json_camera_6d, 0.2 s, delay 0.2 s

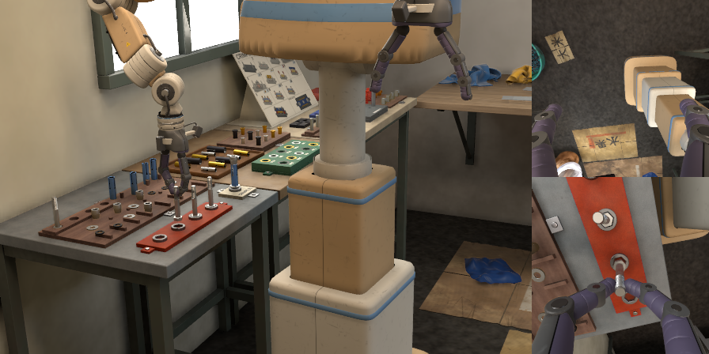R -208 29 1729, 4 95 30, 70 19 -69, 6, tips 0 -12 145, 0 11 146. L 239 -139 1160, 3 95 30, -84 -14 53, 126, tips 0 75 146, 0 -74 147. Base. Camera 641, -3 -95 -30
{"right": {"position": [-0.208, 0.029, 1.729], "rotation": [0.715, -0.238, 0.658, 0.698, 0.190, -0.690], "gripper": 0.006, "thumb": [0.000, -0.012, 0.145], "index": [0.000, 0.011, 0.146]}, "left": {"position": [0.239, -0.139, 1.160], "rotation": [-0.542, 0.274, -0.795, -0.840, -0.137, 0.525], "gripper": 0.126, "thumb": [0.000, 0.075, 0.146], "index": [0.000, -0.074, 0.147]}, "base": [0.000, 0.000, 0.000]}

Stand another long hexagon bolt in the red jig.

{"right": {"position": [-0.210, 0.041, 1.732], "rotation": [0.694, -0.240, 0.679, 0.719, 0.172, -0.674], "gripper": 0.000, "thumb": [0.000, -0.002, 0.141], "index": [0.000, -0.005, 0.139]}, "left": {"position": [0.239, -0.139, 1.160], "rotation": [-0.542, 0.273, -0.795, -0.840, -0.138, 0.525], "gripper": 0.126, "thumb": [0.000, 0.075, 0.146], "index": [0.000, -0.074, 0.147]}, "base": [0.000, 0.000, 0.000]}
